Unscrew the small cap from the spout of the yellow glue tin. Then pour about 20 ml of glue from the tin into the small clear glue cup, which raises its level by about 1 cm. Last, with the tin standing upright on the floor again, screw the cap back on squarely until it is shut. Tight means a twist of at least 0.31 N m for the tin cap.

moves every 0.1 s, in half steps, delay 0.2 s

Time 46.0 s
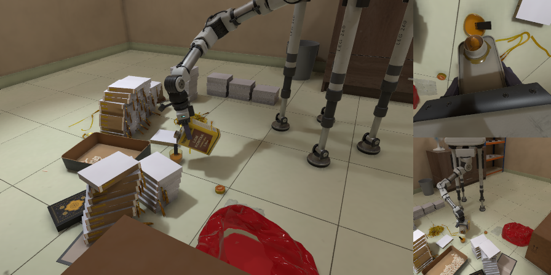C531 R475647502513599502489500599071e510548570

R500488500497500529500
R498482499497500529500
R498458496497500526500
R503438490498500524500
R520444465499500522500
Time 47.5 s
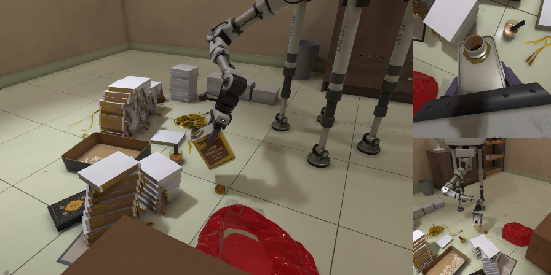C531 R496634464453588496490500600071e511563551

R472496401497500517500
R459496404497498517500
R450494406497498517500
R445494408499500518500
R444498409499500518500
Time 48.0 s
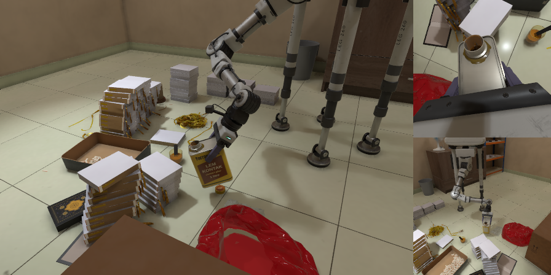C531 R491633438439579494490500600071e510568525

R448512414497498517500
R454528424497498517500
R467546446498498515500
R478556466498500511500
R487556483500500507500
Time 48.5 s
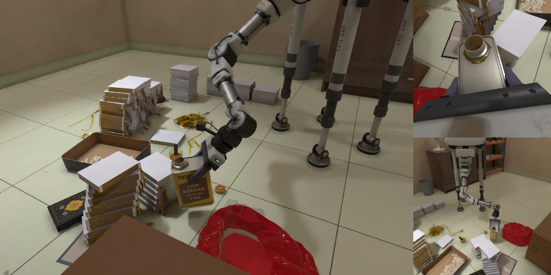C531 R478638415427568493490500600071e514568503

R492548493500500504500
R496536500500498504500
R496526502
R497512501
hold
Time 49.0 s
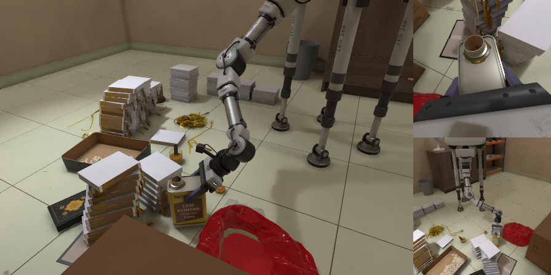C531 R476651412423564492490500599071e520571496

hold
hold
hold
hold
R499502502500500500525
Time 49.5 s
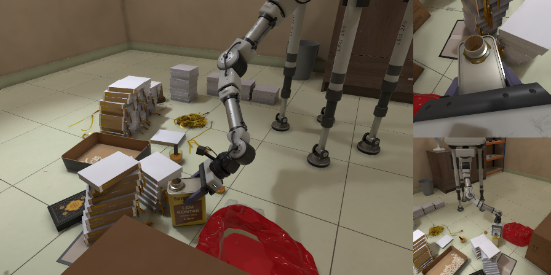C531 R476651412423563492490500599071e520571496

R500500500
hold
R502496501
R515486502
R530474504
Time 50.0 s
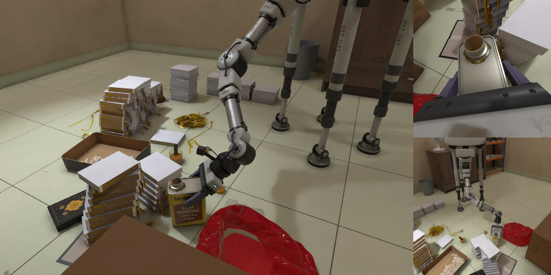C531 R476651412423563492490500599096e520571496

R546462504
R557452505e487494514
R560446507502500497500
R565448512506498490500
R578480520508496479500
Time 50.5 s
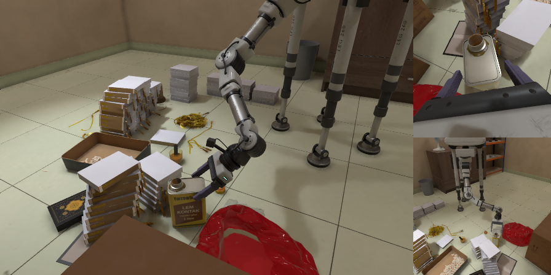C531 R487642413423563492489500599096e517570501

R594516525510494471500
R597538531510492467500
R587540537511492465500
R567540544509490464500
R542540550511490462500
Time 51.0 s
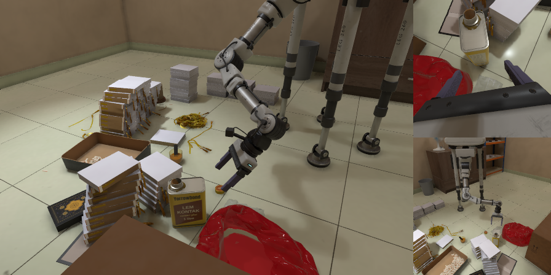C531 R509642420440579493484496599096e519574508

R509538561508490463500
R483538569508490463500
R463538571507490465500
R453538570507490465500
R456542560505490468500
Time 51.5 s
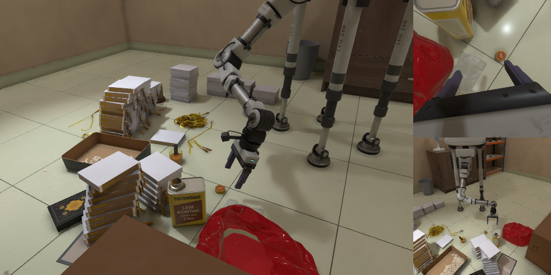C531 R514653435469595496472495596096e516574525

R467548545504492473500
R483552529504494477500
R493552517502494480500
R499544506501496487500
R501534503501498491500
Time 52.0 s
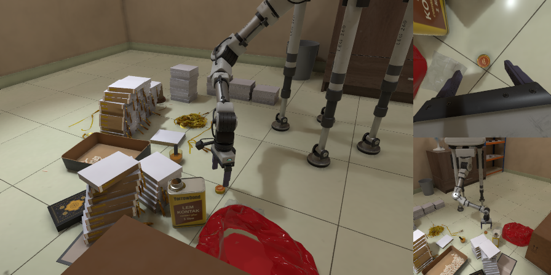C531 R505665448494600499464498593096e515573531

R502518501500498496500
R500506500
hold
hold
hold
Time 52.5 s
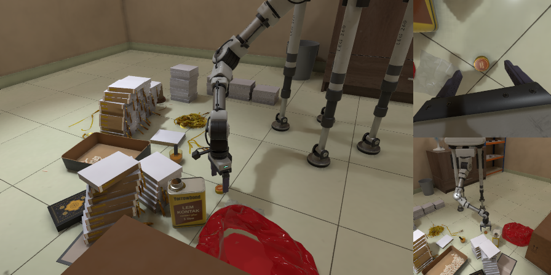C531 R505671448500600500462500593096e516575529

R500500500
hold
hold
R503514499500500500466
R503528499
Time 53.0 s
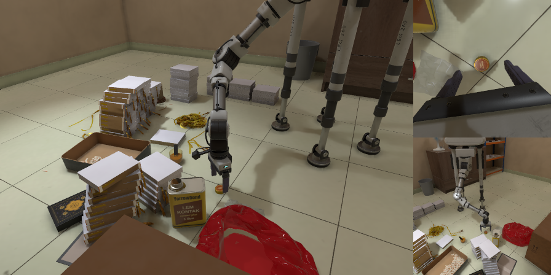C531 R505671448500600500462500593096e516575529

R504534500
R502532501
R503530499
R500524500
R500512500
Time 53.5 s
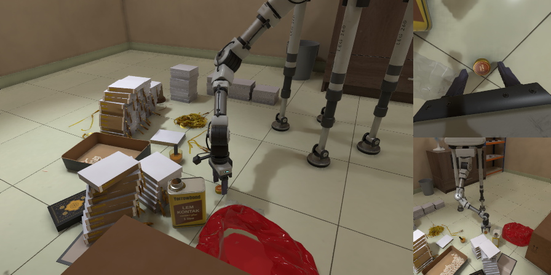C531 R506679448500600500462500593062e519577526

R500504500
hold
hold
R500500500500500500460
R500500500500500500460
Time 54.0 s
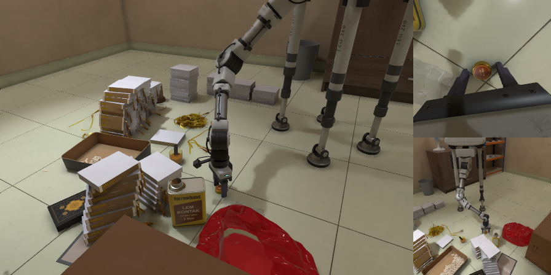C531 R506681448500600500462500593062e520578525

R500500500500500500460
hold
R500500500500500500460
R500500500500500500460
R500500500500500500490
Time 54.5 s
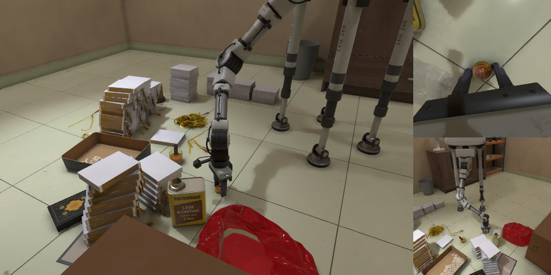C531 R506681448500600500462500593039e520578525

R500500500500500500490
R500496500500500500490
R500478500500498500500
R500458500
R500436500500496500500
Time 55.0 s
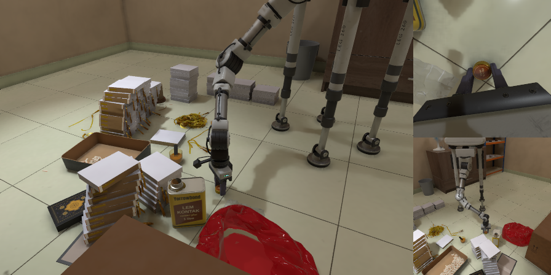C531 R506680448500600500462500593038e519577526

R500420500501494498500
R498404499501492498500
R497396498501492498500
R487394495500490500500
R473400487500490500500e461452503
